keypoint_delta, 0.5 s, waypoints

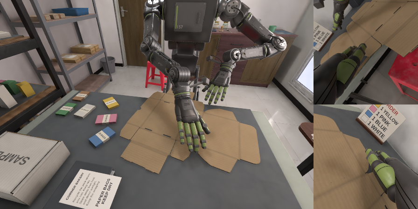R 120 415 363, 2 99 -11, 18 -12 -98, 22, tips 55 104 74, 27 143 97, 4 139 114, -17 143 101, -40 123 85. L 296 421 616, -6 99 -10, 56 11 82, 23, tips 56 -104 74, 27 -143 97, 6 -140 113, -18 -145 97, -40 -123 85. Base. Camera 437, 0 61 79, 100 1 0

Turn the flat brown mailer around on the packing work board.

R497527501500500496499502505i500500500m500500500r499502497l500501500 L500524495502500503497499496t500500500i500500500m500500500r500501501l500499499 B500500500
